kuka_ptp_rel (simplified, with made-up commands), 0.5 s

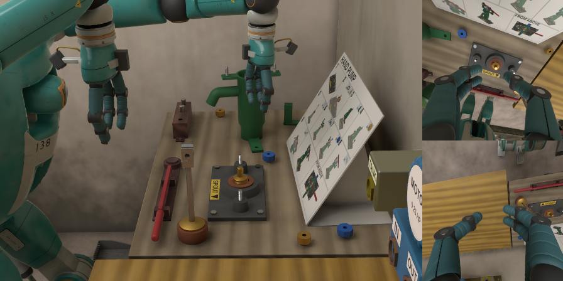R joints 111 90 -59 122 117 -102 -28, 378 -262 336, 1 1 -100, 0 100 1, 36, tips 0 -27 145, 12 26 146, -12 26 146. L joints 102 45 -58 70 -92 102 -21, 594 139 222, -3 -3 -100, 39 -92 2, 38, tips 0 28 146, 12 -27 147, -12 -26 147. Torso joints 426. Base. Camera 703 -1155 757, -15 89 -44, 99 15 -4

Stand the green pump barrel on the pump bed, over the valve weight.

R: PTP_REL {A1 0.04, A2 0.83, A3 0.27, A4 0.77, A5 0.40, A6 0.17, A7 0.03}
R: GRIP(36.6)
L: PTP_REL {A1 -0.03, A2 0.44, A3 0.18, A4 1.52, A5 0.16, A6 0.19, A7 1.09}
L: GRIP(37.7)
SET_base({forward 113.1, left 59.3, turn_left 4.16})
